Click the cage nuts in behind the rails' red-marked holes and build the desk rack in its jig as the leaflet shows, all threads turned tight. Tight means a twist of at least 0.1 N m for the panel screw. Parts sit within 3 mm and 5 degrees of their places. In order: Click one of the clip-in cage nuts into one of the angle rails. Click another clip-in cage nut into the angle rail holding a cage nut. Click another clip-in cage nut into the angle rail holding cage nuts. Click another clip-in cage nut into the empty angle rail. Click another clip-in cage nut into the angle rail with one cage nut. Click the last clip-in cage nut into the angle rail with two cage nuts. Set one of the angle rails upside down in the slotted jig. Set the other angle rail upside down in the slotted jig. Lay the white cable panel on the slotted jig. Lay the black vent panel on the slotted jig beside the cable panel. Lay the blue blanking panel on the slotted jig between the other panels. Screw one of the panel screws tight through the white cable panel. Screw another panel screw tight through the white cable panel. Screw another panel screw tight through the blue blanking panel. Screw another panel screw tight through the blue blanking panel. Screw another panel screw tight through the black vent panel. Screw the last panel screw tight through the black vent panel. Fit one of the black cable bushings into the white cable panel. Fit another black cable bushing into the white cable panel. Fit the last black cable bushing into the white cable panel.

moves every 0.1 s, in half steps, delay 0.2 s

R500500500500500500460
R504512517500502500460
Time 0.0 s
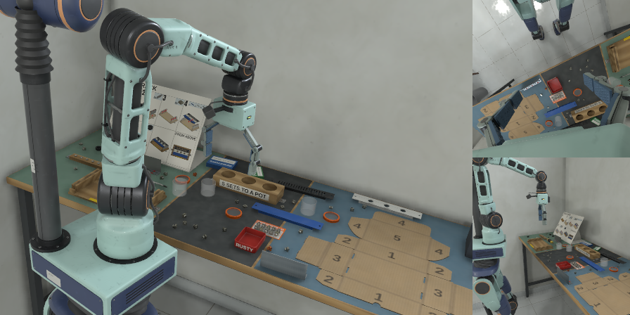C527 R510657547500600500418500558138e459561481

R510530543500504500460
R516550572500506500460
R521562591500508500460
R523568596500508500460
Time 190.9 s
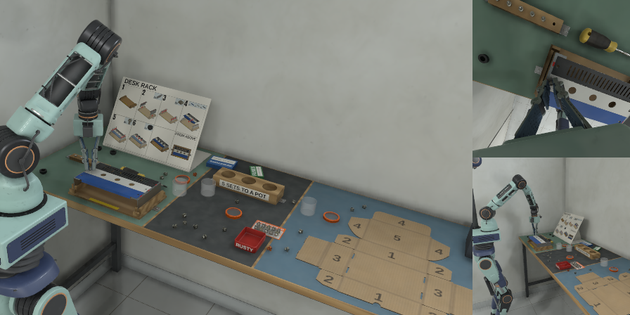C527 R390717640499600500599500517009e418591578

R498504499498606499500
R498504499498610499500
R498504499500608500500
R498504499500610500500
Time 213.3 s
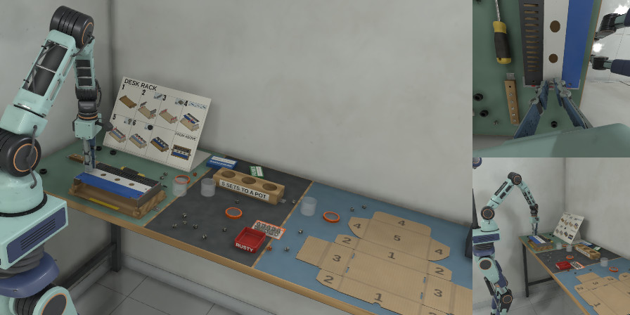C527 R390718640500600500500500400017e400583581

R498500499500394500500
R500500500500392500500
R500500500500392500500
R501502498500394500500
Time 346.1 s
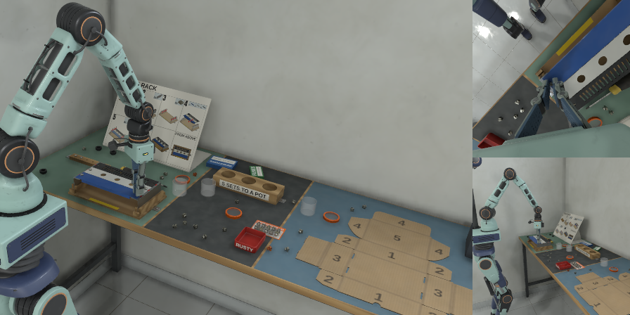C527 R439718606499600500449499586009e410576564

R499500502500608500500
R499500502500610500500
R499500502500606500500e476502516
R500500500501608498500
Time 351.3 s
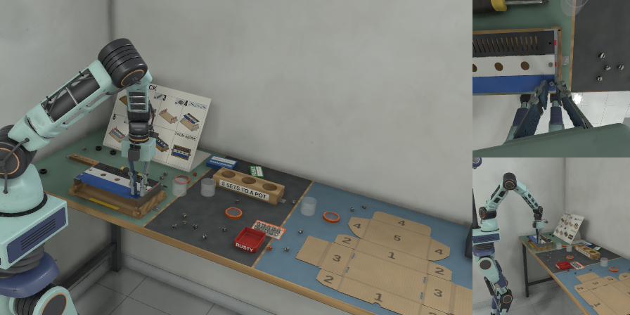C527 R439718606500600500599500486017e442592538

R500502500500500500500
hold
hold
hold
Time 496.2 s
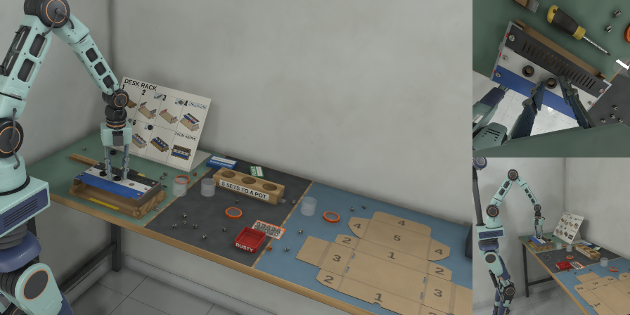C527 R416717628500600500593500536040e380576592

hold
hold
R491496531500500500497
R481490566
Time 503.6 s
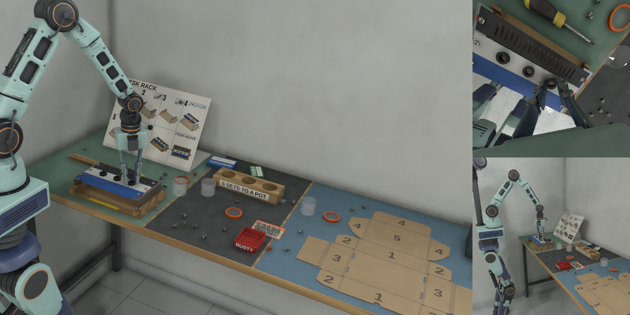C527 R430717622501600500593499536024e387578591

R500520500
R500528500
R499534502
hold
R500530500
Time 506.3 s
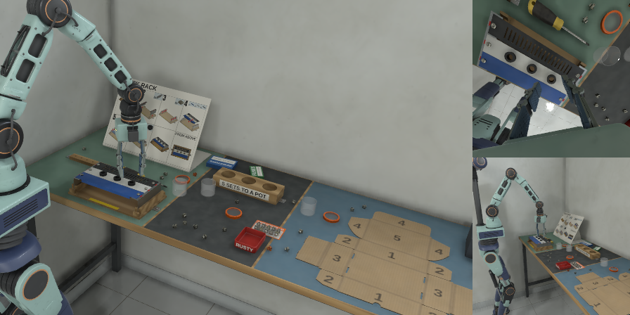C527 R430707622500600500593500536060e383573585

R459392457499500502540
R463412459497500501536
R472434469
R483464484
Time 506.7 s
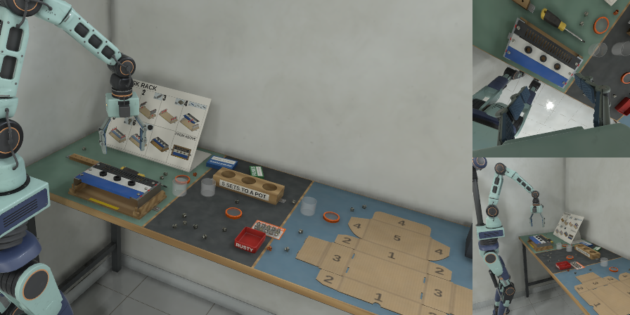C527 R423684616501600501593499536116e370563567

hold
R500500500499500502500
hold
hold
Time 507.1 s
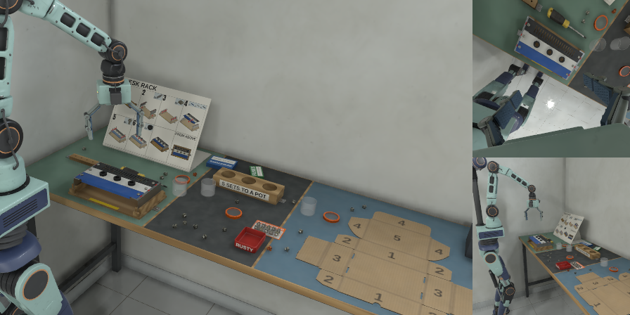C527 R419674611501600500593499536137e364561558

hold
hold
hold
hold
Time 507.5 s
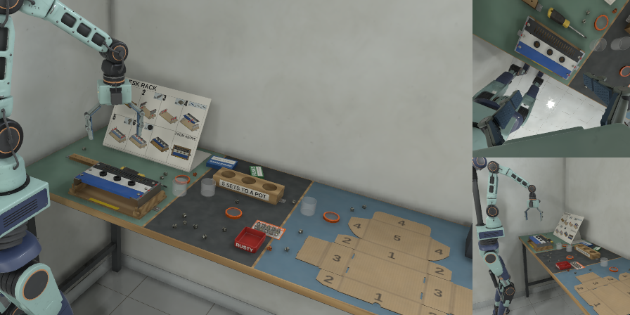C527 R420674611500600500593500536137e364561558

hold
hold
hold
hold
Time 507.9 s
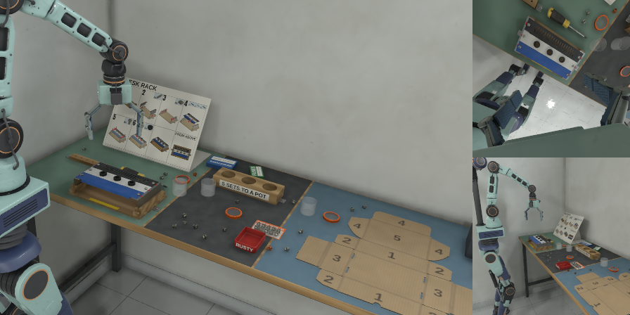C527 R420674611500600500593500536137e364561558

hold
hold
hold
hold
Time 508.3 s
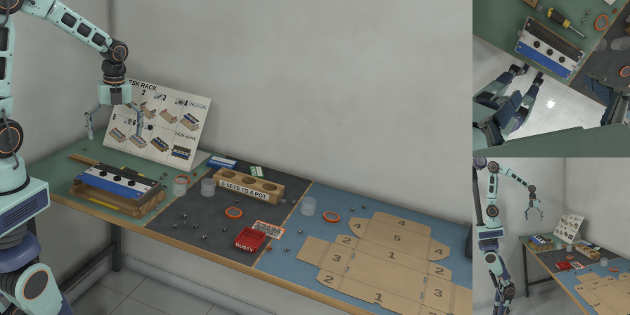C527 R420674611500600500593500536137e364561558

done
